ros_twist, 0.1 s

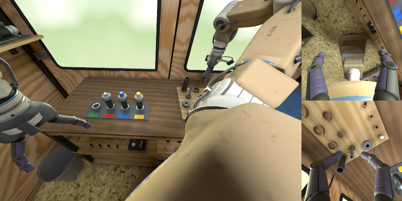R 138 -688 199, -1 0 -100, 5 100 0, 44, tips 0 -30 146, 0 30 147. L 348 -1 252, 0 0 -100, 0 -100 0, 126, tips 0 75 146, 0 -74 147. Base. Head -52 45. Camera 77 -68 542, 43 -55 -71, -79 -62 0

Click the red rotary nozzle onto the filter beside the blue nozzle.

right_twist: {linear: {x: 0.000, y: 0.000, z: 0.000}, angular: {x: 0.00, y: 0.00, z: 0.00}}
right_gripper: {position: 0.044}
right_thumb: {thumb_x: 0.000, thumb_y: 0.000, thumb_z: 0.000}
right_index: {index_x: 0.000, index_y: 0.000, index_z: 0.000}
left_twist: {linear: {x: 0.000, y: 0.000, z: 0.000}, angular: {x: 0.00, y: 0.00, z: 0.00}}
left_gripper: {position: 0.126}
left_thumb: {thumb_x: 0.000, thumb_y: 0.000, thumb_z: 0.000}
left_index: {index_x: 0.000, index_y: 0.000, index_z: 0.000}
cmd_vel: {linear: {x: -0.211, y: -0.152}, angular: {z: 0.00}}
head: {pan: 0.00, tilt: 0.00}
